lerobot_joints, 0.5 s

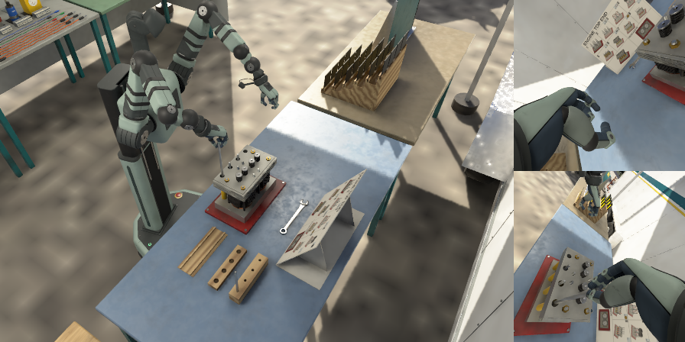R joints 169 -19 -38 121 -71 -25 -28, 412 -168 368, 1 1 -100, 69 73 2, 2, tips 13 30 104, 19 43 105, 5 47 105, -8 34 53. L joints 162 26 14 119 17 -9 -29, 500 205 282, 0 0 -100, -96 29 0, 14, tips 14 -21 90, 14 -59 91, 5 -36 62, -8 -34 56. Torso joints 722. Base. Camera 907 -1173 1428, -22 64 -74, 95 31 -1
{"right_j1.pos": 169.2, "right_j2.pos": -18.7, "right_j3.pos": -38.3, "right_j4.pos": 120.7, "right_j5.pos": -70.6, "right_j6.pos": -24.8, "right_j7.pos": -28.3, "right_grip.pos": 3, "right_thumb_x.pos": 13.1, "right_thumb_y.pos": 30.5, "right_thumb_z.pos": 104.4, "right_index_x.pos": 19.5, "right_index_y.pos": 42.9, "right_index_z.pos": 105.3, "right_middle_x.pos": 5.0, "right_middle_y.pos": 47.5, "right_middle_z.pos": 105.5, "right_ring_x.pos": -8.3, "right_ring_y.pos": 34.3, "right_ring_z.pos": 52.8, "left_j1.pos": 161.6, "left_j2.pos": 26.2, "left_j3.pos": 14.5, "left_j4.pos": 118.7, "left_j5.pos": 17.1, "left_j6.pos": -9.0, "left_j7.pos": -28.7, "left_grip.pos": 17, "left_thumb_x.pos": 13.8, "left_thumb_y.pos": -20.9, "left_thumb_z.pos": 90.0, "left_index_x.pos": 14.2, "left_index_y.pos": -58.5, "left_index_z.pos": 91.2, "left_middle_x.pos": 5.4, "left_middle_y.pos": -36.3, "left_middle_z.pos": 62.2, "left_ring_x.pos": -8.1, "left_ring_y.pos": -33.8, "left_ring_z.pos": 55.6, "t1.pos": 722.4, "forward.pos": 0.0, "left.pos": 0.0, "turn_left.pos": 0.0}

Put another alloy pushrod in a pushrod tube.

{"right_j1.pos": 169.2, "right_j2.pos": -17.7, "right_j3.pos": -36.7, "right_j4.pos": 122.2, "right_j5.pos": -68.0, "right_j6.pos": -23.9, "right_j7.pos": -30.3, "right_grip.pos": 1, "right_thumb_x.pos": 12.5, "right_thumb_y.pos": 32.2, "right_thumb_z.pos": 103.9, "right_index_x.pos": 19.5, "right_index_y.pos": 43.9, "right_index_z.pos": 105.4, "right_middle_x.pos": 5.0, "right_middle_y.pos": 45.5, "right_middle_z.pos": 104.6, "right_ring_x.pos": -8.3, "right_ring_y.pos": 33.6, "right_ring_z.pos": 54.0, "left_j1.pos": 161.6, "left_j2.pos": 26.2, "left_j3.pos": 14.5, "left_j4.pos": 118.7, "left_j5.pos": 17.1, "left_j6.pos": -9.0, "left_j7.pos": -28.7, "left_grip.pos": 17, "left_thumb_x.pos": 13.7, "left_thumb_y.pos": -20.9, "left_thumb_z.pos": 90.0, "left_index_x.pos": 14.0, "left_index_y.pos": -57.7, "left_index_z.pos": 91.6, "left_middle_x.pos": 5.4, "left_middle_y.pos": -36.3, "left_middle_z.pos": 62.3, "left_ring_x.pos": -8.1, "left_ring_y.pos": -33.8, "left_ring_z.pos": 55.7, "t1.pos": 722.5, "forward.pos": -0.1, "left.pos": 0.3, "turn_left.pos": 0.0}
